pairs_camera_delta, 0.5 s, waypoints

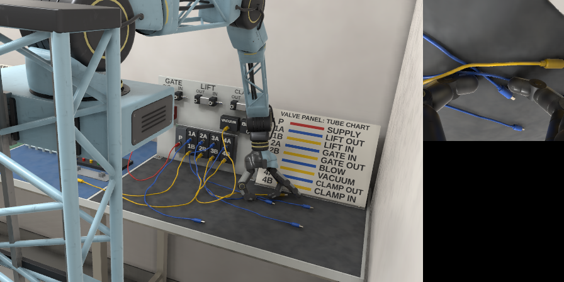R 178 203 1427, 5 99 15, 99 -7 9, 39, tips 0 -33 158, 30 124 157, 0 30 160, -30 125 157. Camera 1528, 6 -94 -34

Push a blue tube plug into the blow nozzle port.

position x=-7 y=-1 z=+6 rotation rx=+1.6 ry=+1.2 rz=+0.3 grip=+3 thumb thumb_x=+0 thumb_y=-3 thumb_z=+1 index index_x=+0 index_y=+0 index_z=+0 middle middle_x=+0 middle_y=+0 middle_z=+0
